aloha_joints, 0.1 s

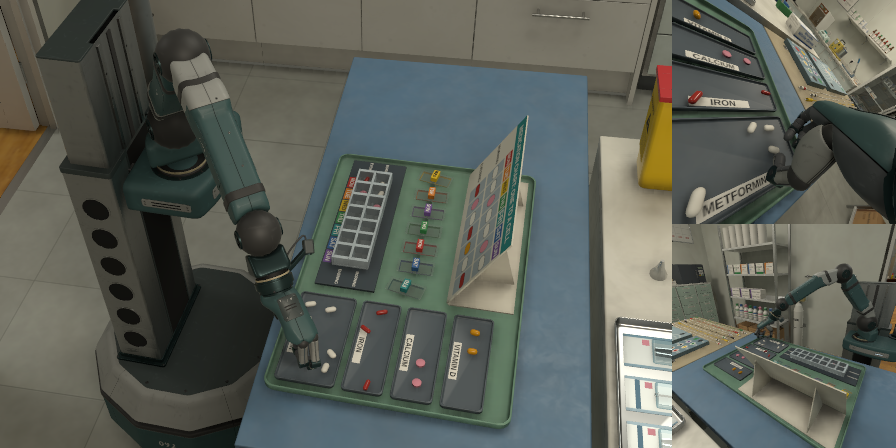R joints 51 28 93 20 -2, 467 -487 27, 0 -3 -100, 64 -77 2, 14, tips 17 26 106, 17 67 107, 7 44 74. Torso joints 481. Base. Camera 780 -1377 1275, -19 69 -70, 97 23 -3
[0.897, 0.495, 1.622, 0.354, -0.031, 0.14, 0.017, 0.026, 0.106, 0.017, 0.067, 0.107, 0.007, 0.044, 0.074, 0.481, 0.000, 0.000, 0.000]

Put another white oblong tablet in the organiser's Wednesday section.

[0.901, 0.500, 1.635, 0.332, 0.075, 0.14, 0.017, 0.026, 0.106, 0.017, 0.067, 0.107, 0.007, 0.044, 0.074, 0.481, 0.000, 0.000, -0.001]
